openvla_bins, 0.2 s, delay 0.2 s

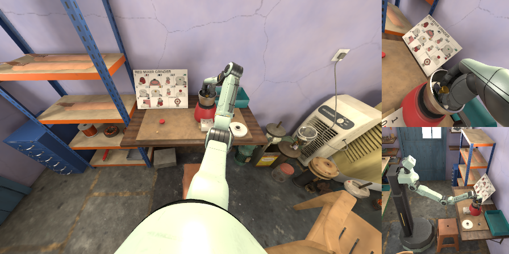R 111 -206 845, -7 60 79, -49 -71 50, 17, tips 20 38 148, 31 73 150, 8 75 150, -14 48 76. Base. Head 0 46. Camera 665, 0 -69 -72

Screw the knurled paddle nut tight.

127 127 128 129 172 172 4 128 128 128 128 128 128 128 128 128 128 129 126 128 128 128 128 128
